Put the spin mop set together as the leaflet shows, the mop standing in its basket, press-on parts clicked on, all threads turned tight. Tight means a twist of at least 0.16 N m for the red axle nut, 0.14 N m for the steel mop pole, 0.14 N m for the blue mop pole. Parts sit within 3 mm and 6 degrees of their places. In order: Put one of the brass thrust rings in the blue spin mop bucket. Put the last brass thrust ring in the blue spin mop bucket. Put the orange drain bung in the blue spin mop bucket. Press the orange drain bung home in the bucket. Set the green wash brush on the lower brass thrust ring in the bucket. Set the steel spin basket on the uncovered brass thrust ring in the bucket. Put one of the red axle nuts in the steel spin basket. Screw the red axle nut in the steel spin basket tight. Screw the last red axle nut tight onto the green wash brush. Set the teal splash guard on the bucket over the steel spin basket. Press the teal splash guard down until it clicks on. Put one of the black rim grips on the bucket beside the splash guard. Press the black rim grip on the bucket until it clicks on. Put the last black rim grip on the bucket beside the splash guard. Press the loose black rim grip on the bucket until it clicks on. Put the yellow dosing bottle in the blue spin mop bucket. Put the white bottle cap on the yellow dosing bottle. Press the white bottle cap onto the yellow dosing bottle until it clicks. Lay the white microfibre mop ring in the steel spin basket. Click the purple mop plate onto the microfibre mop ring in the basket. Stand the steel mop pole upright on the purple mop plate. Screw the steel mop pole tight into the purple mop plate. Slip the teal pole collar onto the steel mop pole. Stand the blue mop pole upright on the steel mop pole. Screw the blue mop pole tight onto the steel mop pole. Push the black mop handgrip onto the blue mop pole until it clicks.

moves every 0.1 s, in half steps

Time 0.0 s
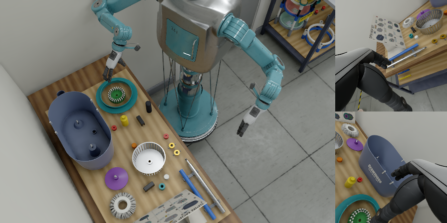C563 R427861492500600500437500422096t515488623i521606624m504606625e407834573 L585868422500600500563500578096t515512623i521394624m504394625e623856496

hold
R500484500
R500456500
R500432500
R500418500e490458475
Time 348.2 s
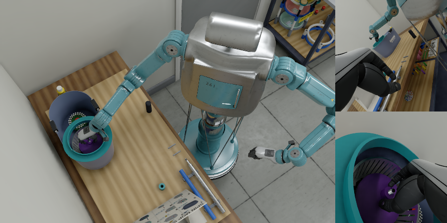C563 R391906416500600499401500483020t515522624i515572625m507544573e452861485 L594894391468594509591534477002t515466624i516441625m506456574e679830422

R500478500
R498468499
R500466500m500500501
R500474500
R500488500
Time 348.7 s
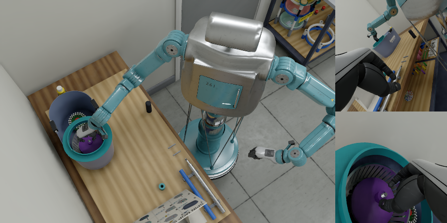C563 R391899416500600499401500483020t515522624i515572625m506543574e450860485 L594894391468594509591534477002t515466624i516441625m506456574e679830422

hold
R500500500
hold
Rt500499501i500502501
Rt500492502i501510502m499501510
Rt500480502i502521502m498514535
Rt500471499i502527499m498537548
Rt500474497i502523497m499558539
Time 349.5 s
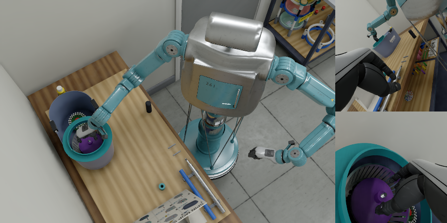C563 R391899416500600499401500483053t515504627i517592627m505554607e450860485 L594894391468594509591534477002t515466624i516441625m506456574e679830422

Ri505514496m500545518
Ri504506498m500531503
Rm500513499
hold
Re489488507
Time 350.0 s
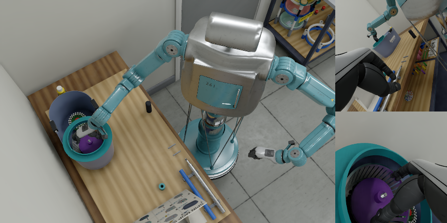C563 R391899416500600499401500483096t515489623i521602626m504605625e450860485 L594894391468594509591534477002t515466624i516441625m506456574e679830422

Re469472518
Re459458524
R500500500e457454523
Re458450518
Re461450513
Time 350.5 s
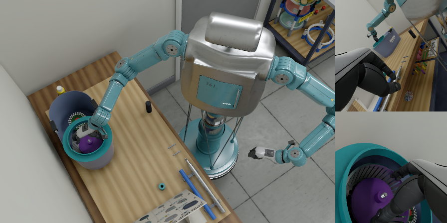C563 R391899416500600499401499483096t515488623i521601626m504606625e440850490 L594894391468594509591534477002t515466624i516441625m506456574e679830422

Re466448509
Re471450505
Re473452502
Re477454499
Re481456497
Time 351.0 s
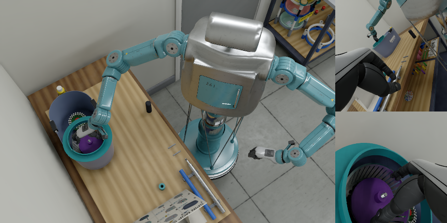C563 R391899416500600499401499483096t515488623i521601626m504606625e433837491 L594894391468594509591534477002t515466624i516441625m506456574e679830422

Re484462495
Re485464493
Re489470495
R499500502
hold
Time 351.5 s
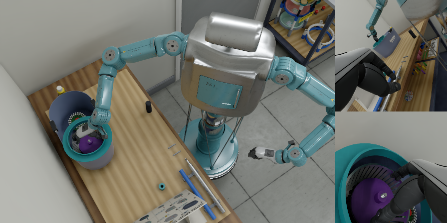C563 R391898416500600498401499483096t515488623i521601626m504606625e429829490 L594894391468594509591534477002t515466624i516441625m506456574e679830422

hold
hold
hold
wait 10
R500468493491512499500t500508501i500498500m500495500
R504436483481526500500t500514501i500493500m500489500
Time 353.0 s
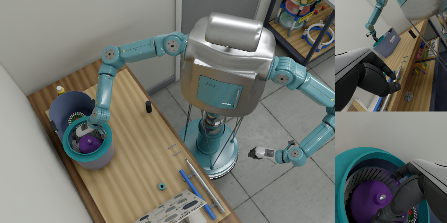C563 R391894415500600494401499489094t515492624i521599626m504603625e429828491 L594894391468594509591534477002t515466624i516441625m506456574e679830422

R523416475472536499500t500515501i500492500m500487501
R548414469469536500500t500512500m500487500
R579436469474528500500t500512500i500493499m500488500
R604464471481516500500t500513500i500491499m500488500
R617490472487504499500t500513500i500491499m500488500
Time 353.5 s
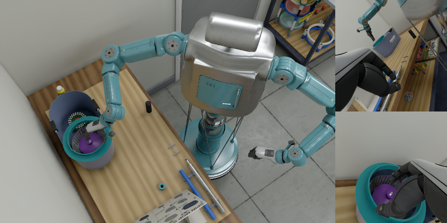C563 R410878407496596472401500513057t515513625i521586625m504584625e429827490 L594894391468594509591534477002t515466624i516441625m506456574e679830422

R620506475491496499500i500489500m500488500e510526473
R621512477493494500500t500502500i500489500m500495500
R619510476493494500500t500502500i500495500m500495500
R619512476493494500500t500502500i500495500
R619514476493494500500i500499500
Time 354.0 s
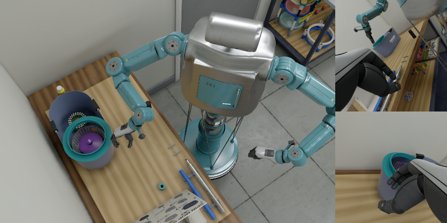C563 R442880400497593465400500508040t515519625i521575625m504574625e434837481 L594894391468594509591534477002t515466624i516441625m506456574e679830422

R619516476491492499500t500501500i500498500e540548445
R619520473491490499500t500504499i500498499m500498499e544544442
R616524470491490499500t500501500i500499500m499500500e551546442
R615528469491488499500e558546447
R612532469491486499500t500498500m500501500e559542452
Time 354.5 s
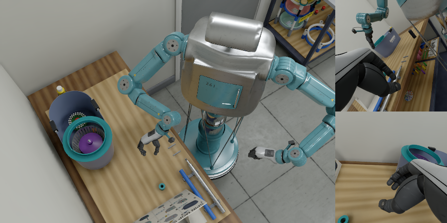C563 R473886392501590457400500499037t515521624i521573625m504573625e447850466 L594894391468594509591533477002t515466624i516441625m506456574e679830422

R610538468491484499500t500499500e561538456
R608542464490484496500e562536461
R605546462490482496500e564532467
R603550461489480498500e561528470
R599554459489478498500e561524475
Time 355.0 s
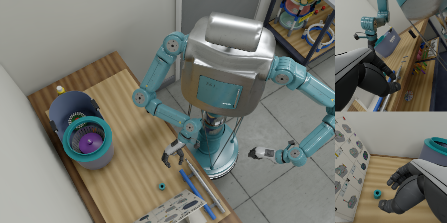C563 R502898382510586450402501482038t515520624i521573625m504573625e464859455 L594894391468594509591533477002t515466624i516441625m506456574e679830422

R596558457488476497500e559520478
R593562457489474495500e558518480
R589566457489474495500e557516482
R586568455489474495500e561512482
R581568454490472496500e563508483
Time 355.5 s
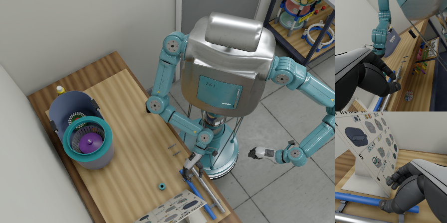C563 R527915370525580445408501460038t515520624i521573625m504573625e480864449 L594894391468594509591534477002t515466624i516441625m506456574e679830422

R574566457490474496500e562506485
R557556465490478496500e554504487
R542542475494484498500e542500489
R523522486497492498500
hold
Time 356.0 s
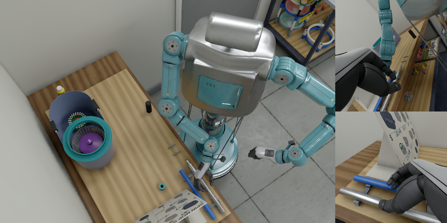C563 R540926363534576445415500447038t515520624i521573625m504573625e494864446 L594894391468594509591534477002t515466624i516441625m506456574e679830422

R498500499500500500500
hold
R498504499
R503520499500498500500
R507534500500496500500
